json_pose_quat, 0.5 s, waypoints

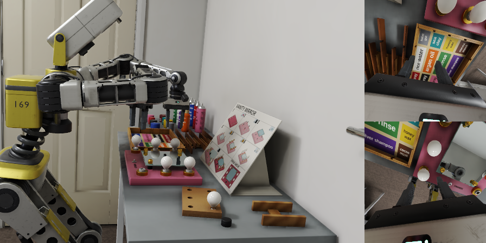R 325 92 143, 0 0 -100, 59 -81 0, 58. L 499 229 123, -1 0 -100, -100 -2 1, 52. Base. Camera 205 -1303 430, 21 96 -18, 98 -19 8
{"right": {"position": [0.325, 0.092, 0.143], "rotation": [0.002, -0.951, -0.310, 0.000], "gripper": 0.058}, "left": {"position": [0.499, 0.229, 0.123], "rotation": [0.001, 0.713, -0.701, -0.003], "gripper": 0.052}, "base": [0.000, 0.000, 0.000]}

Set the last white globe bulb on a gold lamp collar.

{"right": {"position": [0.357, 0.005, 0.182], "rotation": [0.001, -0.905, -0.425, 0.003]}}
